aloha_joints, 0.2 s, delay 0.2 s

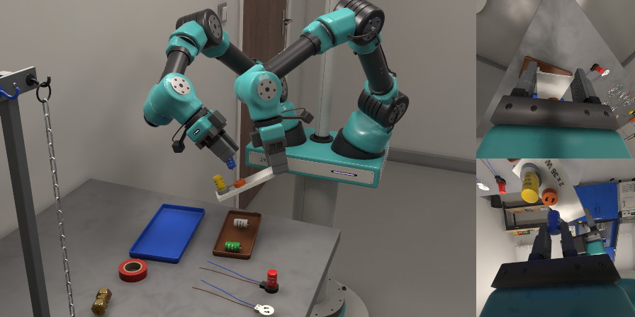R joints 0 49 70 -150 -67 71, 753 -67 1068, -4 74 -67, -99 -9 -4, 20. L joints -28 48 81 -38 70 -15, 696 38 1029, 9 30 -95, 87 44 22, 60. Camera 1857 362 1574, -86 -32 -40, -35 94 2
[-0.482, 0.843, 1.420, -0.664, 1.215, -0.267, 0.63, -0.007, 0.847, 1.214, -2.610, -1.177, 1.243, 0.21]

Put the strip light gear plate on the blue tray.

[-0.492, 0.834, 1.442, -0.675, 1.211, -0.192, 0.53, -0.008, 0.853, 1.222, -2.606, -1.162, 1.237, 0.00]
